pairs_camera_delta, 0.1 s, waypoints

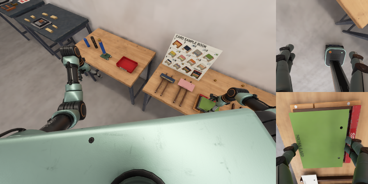R 601 113 766, 0 44 90, 53 -76 37, 109, tips 0 -66 146, 12 61 147, -12 61 147. L -365 -110 709, 0 44 90, 99 -11 5, 126, tips 0 75 145, 12 -74 147, -12 -74 147. Base. Camera 1660, 0 -44 -90

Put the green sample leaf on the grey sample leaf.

R: position x=+5 y=-5 z=+2 rotation rx=+0.0 ry=+0.1 rz=+0.0 grip=-14 thumb thumb_x=+0 thumb_y=+9 thumb_z=+1 index index_x=+0 index_y=-9 index_z=+1 middle middle_x=+0 middle_y=-7 middle_z=+1 | L: position x=-1 y=+0 z=+0 rotation rx=+0.1 ry=+0.0 rz=+0.0 | base forward=+0 left=+0 turn_left=+0.0
